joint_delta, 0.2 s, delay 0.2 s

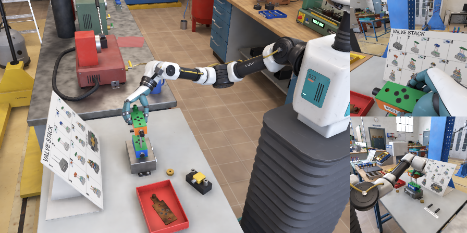R joints 19 49 97 73 -61 25, 549 -376 1018, 16 61 -78, 98 -16 8, 39, tips 15 19 124, 22 74 125, 4 72 125, -12 71 121, -28 69 109. Torso joints 382. Base. Camera 906 539 1725, -41 -71 -58, -88 48 2

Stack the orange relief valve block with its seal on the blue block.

R495495495499506493485t505553474i499468489m501482493r500495499l502496499 B500500500
